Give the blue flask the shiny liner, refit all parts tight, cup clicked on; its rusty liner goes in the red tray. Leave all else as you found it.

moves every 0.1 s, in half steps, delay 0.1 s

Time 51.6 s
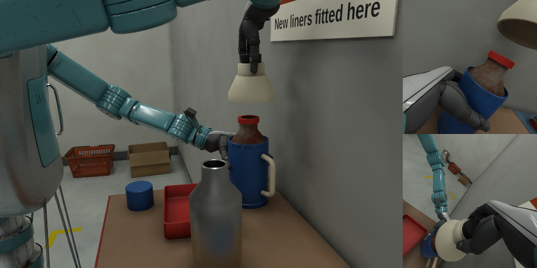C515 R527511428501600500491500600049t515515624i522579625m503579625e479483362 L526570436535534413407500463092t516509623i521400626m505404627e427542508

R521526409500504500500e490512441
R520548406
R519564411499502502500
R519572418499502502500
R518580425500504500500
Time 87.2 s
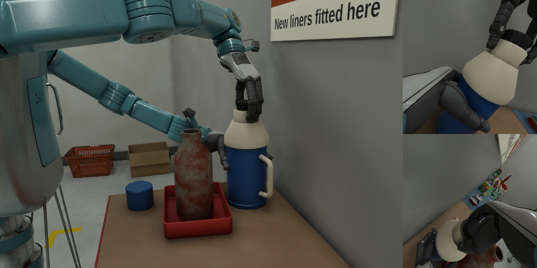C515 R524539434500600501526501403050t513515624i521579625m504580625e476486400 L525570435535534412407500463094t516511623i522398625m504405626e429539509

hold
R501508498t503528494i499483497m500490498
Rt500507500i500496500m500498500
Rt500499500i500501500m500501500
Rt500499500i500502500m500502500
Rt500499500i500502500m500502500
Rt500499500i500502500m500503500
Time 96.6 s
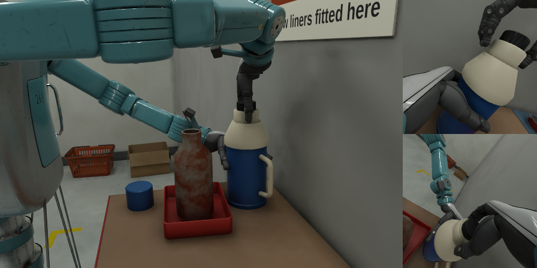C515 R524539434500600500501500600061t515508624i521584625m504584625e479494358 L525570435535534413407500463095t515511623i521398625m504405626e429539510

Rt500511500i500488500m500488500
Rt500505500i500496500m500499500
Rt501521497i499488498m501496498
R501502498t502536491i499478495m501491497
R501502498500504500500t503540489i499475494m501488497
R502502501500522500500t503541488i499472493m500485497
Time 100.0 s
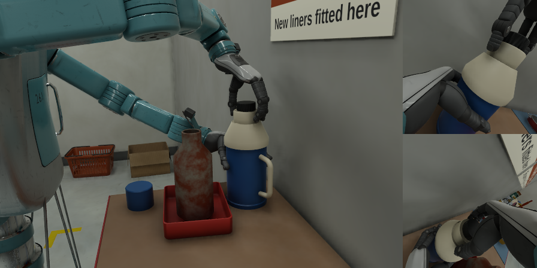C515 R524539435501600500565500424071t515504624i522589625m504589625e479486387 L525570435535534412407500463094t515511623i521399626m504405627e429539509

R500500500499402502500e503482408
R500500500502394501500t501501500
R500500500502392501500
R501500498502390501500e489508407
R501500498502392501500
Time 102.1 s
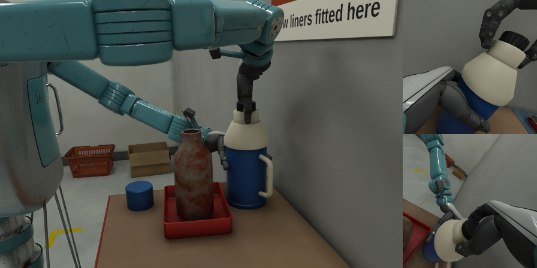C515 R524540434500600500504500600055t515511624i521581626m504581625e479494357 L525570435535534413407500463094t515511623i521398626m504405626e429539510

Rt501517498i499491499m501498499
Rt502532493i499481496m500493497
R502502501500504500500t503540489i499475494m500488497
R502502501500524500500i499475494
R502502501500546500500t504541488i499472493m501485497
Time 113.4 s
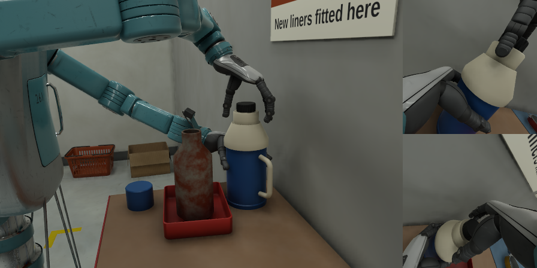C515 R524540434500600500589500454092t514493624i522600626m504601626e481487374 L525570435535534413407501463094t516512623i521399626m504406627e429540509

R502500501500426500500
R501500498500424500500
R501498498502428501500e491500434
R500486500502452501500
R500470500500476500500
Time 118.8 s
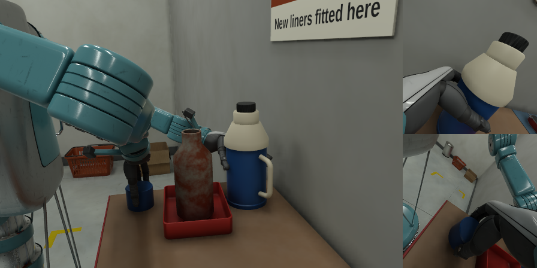C515 R457586433500600500499500600063t515503625i521580626m504582625e472513342 L525570435535534413407500463094t516511623i521398625m505405627e429540509

R503440500500512500500t501523499i500488498m500491499
R506414499500520500500t503538494i499479495m500487497
R510398500500524500500t503542492i499475494m500486497e504450488
R517394501500526500500t503542491i499473494m501484497e506442492
R527394501500526500500t503542491e505440494
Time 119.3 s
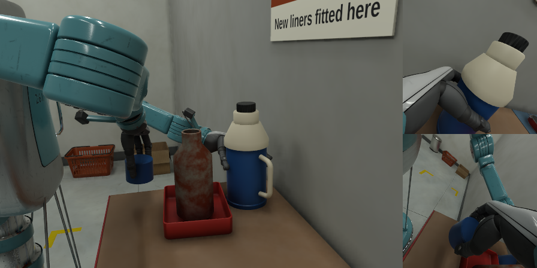C515 R459566433500600500514500599057t515507625i521579625m504580625e472506339 L525570435535534413407500463094t516511623i521398625m505405627e429539509

R534396502500526500500e503438492
R543400501500526500500i499473493m500484496
R550404501499526502500
R557408502499526502500
R564410502500526500500
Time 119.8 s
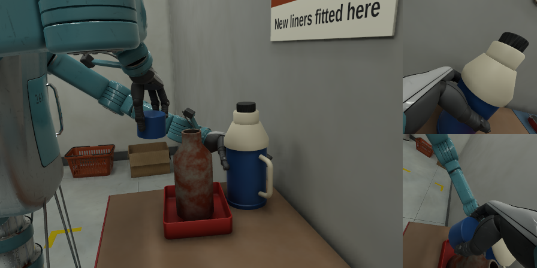C515 R472537433500600500540500592057t515507625i521579625m503579625e472488338 L525570435535534413407500463094t516511623i521398625m505405627e429540509

R572416503501526498500
R579424503500526500500
R586430504500526500500e502462517
R592438503500526500500
R596448501501526498500
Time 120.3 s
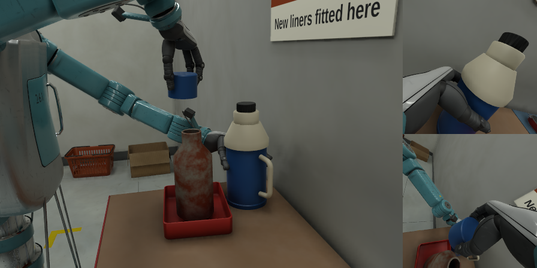C515 R493517434499600500561500579057t515507625i521579625m503579625e472478342 L525570435535534413407500463094t516511623i521398625m505405627e429539509

R601460501501526498500
R606478502498526499500
R603498502498526499500e512496537
R587528502500524497500e511508529
R567552502500522497500e510516520
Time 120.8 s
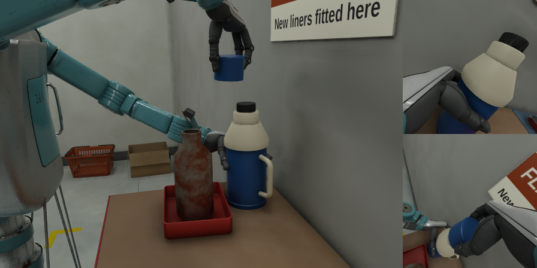C515 R519513434499600500578501563057t515507625i521579625m503579625e476477351 L525570435535534413407500463094t516511623i521398625m505405627e429540509

R537564501501520498500e509524512
R516564500501516498500
R503550500498512499500
R500536500498508499500
R499520502
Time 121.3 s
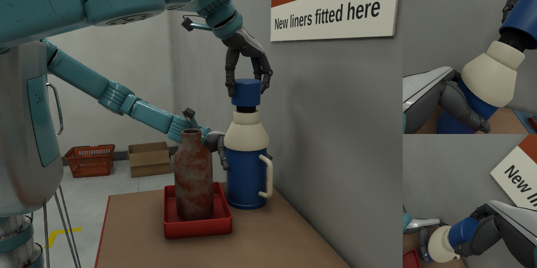C515 R524527435500600500585500552057t515507625i521579625m503579625e477482353 L525570435535534413407500463094t516511623i521398625m505405627e429539509

R500510500500502500500
hold
Rt501542491m501484496
hold
hold
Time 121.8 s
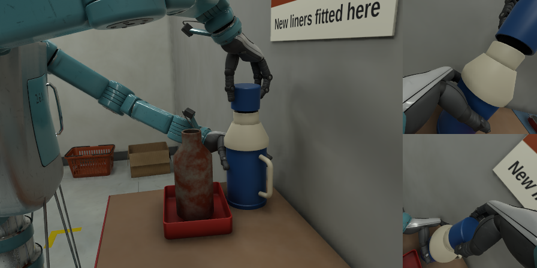C515 R524528435500600500586500551057t514507625i521579625m504580625e477483353 L525570435535534413407500463094t516511623i521398625m505405627e429539509

R502510501
R503520502
R503528502
R502532501
R500532500
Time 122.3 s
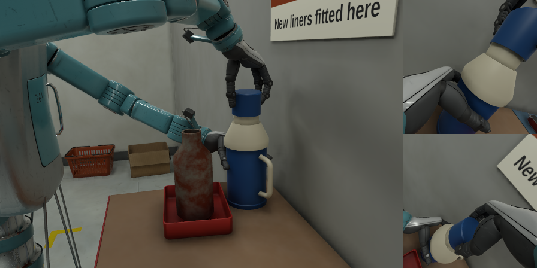C515 R524533435500600500586500551058t514507625i521579625m504580625e478485354 L525570435535534413407500463094t516511623i521398625m505405627e429539509

R501526498
R501522498
R501520498
R501526498
R500532497t504543491
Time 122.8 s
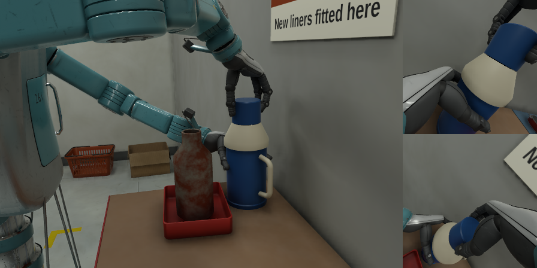C515 R524537435501600500586499551058t514506625i521578625m504579625e478487353 L525570435535534413407500463094t515511623i521398625m505405627e429539509

R501536496
R501536496
R501528496e500504497
R501516496e500500497
R501506496e500500497
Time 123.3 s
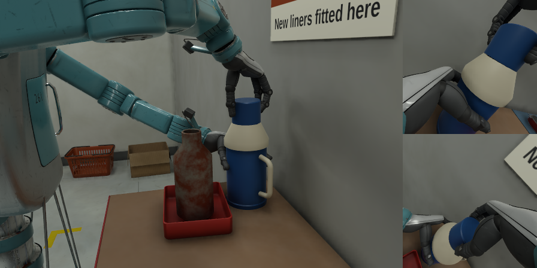C515 R524537435501600500586499551058t514506624i521578625m504579625e478487354 L525570435535534413407500463094t515511623i521398625m505405627e429540509

R500498497e498496496
R500496497
hold
hold
hold
R501494498
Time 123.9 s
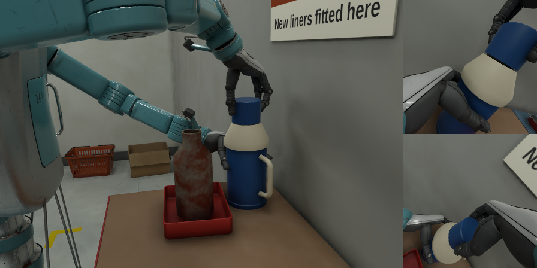C515 R524536435500600500586500551058t514506625i521578625m504579625e478486353 L525570435535534413407500463094t515511623i521398625m505405627e429539509

R500488500
R500486500
R500490500
R500498500
R500506500
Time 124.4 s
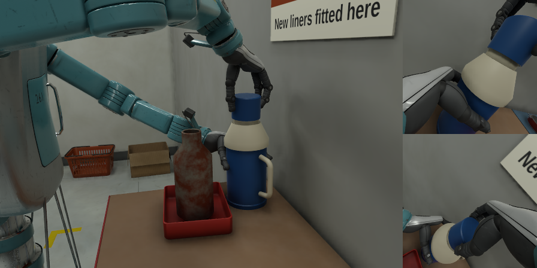C515 R524534435500600500586500551058t515506625i521578625m504579625e478485353 L525570435535534413407500463094t515511623i521398625m505405627e429539509

R500514500
R500520500
R500522500 Lt500460502i499524504
R500522500
R500528497
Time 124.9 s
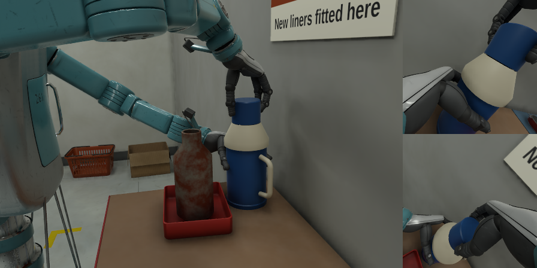C515 R524537435501600500586499551058t514506624i521578625m504579625e478487354 L525570435535534413407500463094t516511623i521399626m505405627e429539509

R500534497
R500538497
R500542497
R500536497
R501526496
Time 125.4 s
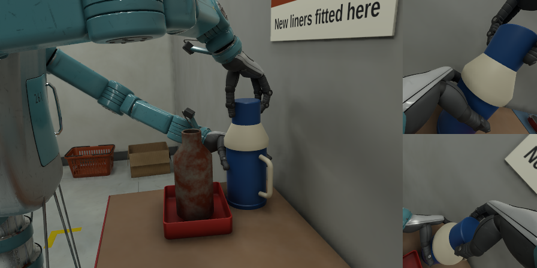C515 R524537435501600500586499551058t514505624i521578625m504578625e478487354 L525570435535534413407500463093t516511623i521399626m505405627e429539509

R500514497
R500504497
R500498497
R500494497
R501492498
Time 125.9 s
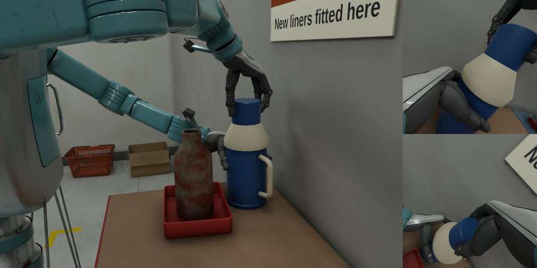C515 R524537435500600499586500551058t514506624i521578625m504579625e478487354 L525570435535534413407500463094t516511623i521399626m505405627e429540509

R500492500e498490499
R500492500
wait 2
R500496500t502533495i499480496m501488497 Lt499470503i499517503m500512499
R500498500t501511500i500493499m500496499 Lt500490502i500506501m500504500
Rt500499500i500501500m500501500 Lt500501500i500501500m500499500
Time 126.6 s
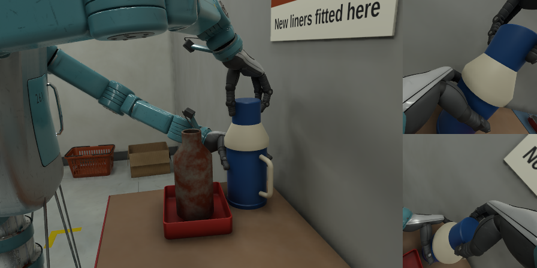C515 R524537435501600500586500551058t514506624i521578625m504579625e478486353 L525570435535534413407501463095t516511623i522398625m505405626e429539509

Rt500499500i500501500m500501500 Lt500501500i500501500m500499500
Rt500499500i500501500m500501500 Lt499500500i499499500m500498500
Rt500498500i500502500m500502500 Lt499499500i499498499m500497500
Rt500496500i500507500m500507500 Lt499502500i499494497m500492500
R500500500t500492500i499515500m500514500 L499500502t499507496i499486491m500486496
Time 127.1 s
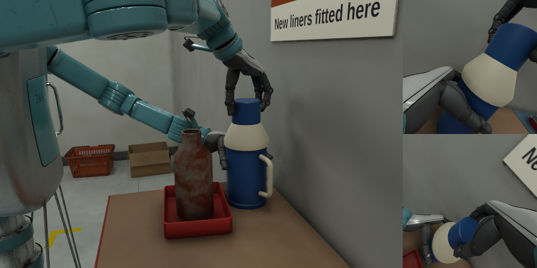C515 R524536435500600500586500551065t515502624i522582625m504583625e478486353 L525570435535534413407500463096t517516622i522396625m505401626e429539509

R500488500t500489500i499517500m500516500 L497492508t498511493i499479485m499483492
R500472500t500493500 L495480516t498509493i500486488
R498444499t501499500 L489460530t498504497i500496497
R495422491 L481446544t498499501i500503504
R483422466 L479438550t501496502i500505505
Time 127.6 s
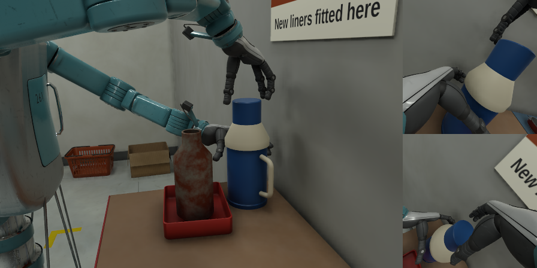C515 R524525434500600500586500551092t515493625i521601625m504600625e477482353 L522563441535534413407500462096t513527616i521379614m504383619e428535519

R471434439e476468443 L476438550
R467454423 L468438544
R465468422 L459440539
R473480441 L453444534
R484490462 L454448530e475458554
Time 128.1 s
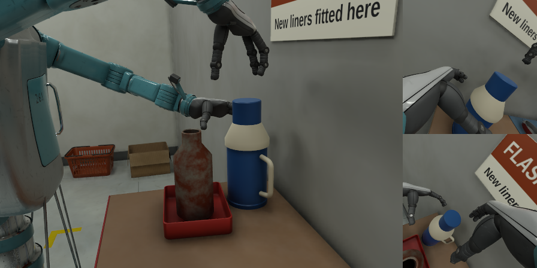C515 R517513418501600500586499551092t516493625i521601625m504600625e471477339 L514548452535534413407500462096t515523617i521383617m504383619e425525533

R494496482 L463460522
L476476514
L488488506
R500500500 L496496502
hold
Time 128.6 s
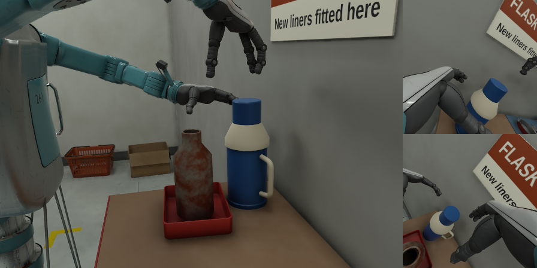C515 R515513414500600500586500551092t516493625i521601625m504600625e468478335 L507540456535534413407500463096t515524617i521383617m504383619e420519542

hold
hold
hold
hold
hold
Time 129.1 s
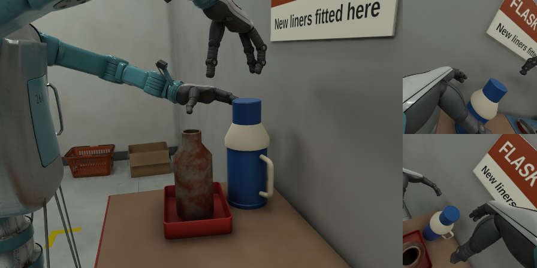C515 R515513414500600500586500551092t516493625i521601625m504600625e468478335 L507540456535534413407500463096t515524617i521383617m504383619e420518542

hold
hold
hold
hold
hold
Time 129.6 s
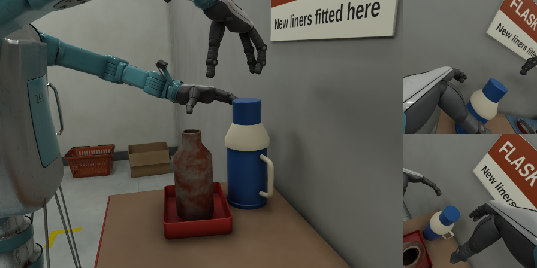C515 R515513414500600500586500551092t516493625i521601625m504600625e468478335 L507540456535534413407500463096t515524617i521383617m504383619e420518542

done
